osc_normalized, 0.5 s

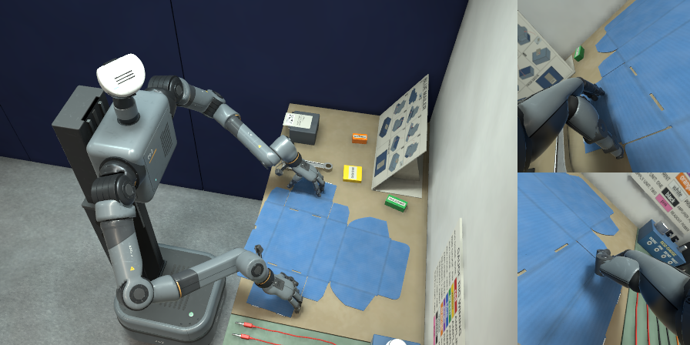R 569 -228 820, -7 0 -100, 100 -1 -7, 1, tips 55 86 76, 29 105 124, 6 102 125, -18 107 121. L 568 237 823, -7 0 -100, -100 0 7, 96, tips 17 13 122, 29 -106 123, 6 -107 125, -18 -107 121. Base. Camera 709 -998 2406, -16 62 -77, 97 23 -2

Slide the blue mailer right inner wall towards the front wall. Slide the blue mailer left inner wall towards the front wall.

[-0.350, -0.034, 0.001, 0.000, 0.000, 0.000, 0.95, 0.009, 0.011, -0.028, -0.007, -0.028, 0.007, 0.000, 0.081, -0.014, 0.000, 0.000, 0.000, -0.346, -0.033, -0.002, 0.000, 0.000, 0.000, -1.00, 0.000, 0.000, 0.000, 0.000, 0.000, 0.000, 0.000, 0.000, 0.000, 0.000, 0.000, 0.000, 0.000, 0.000, 0.000]
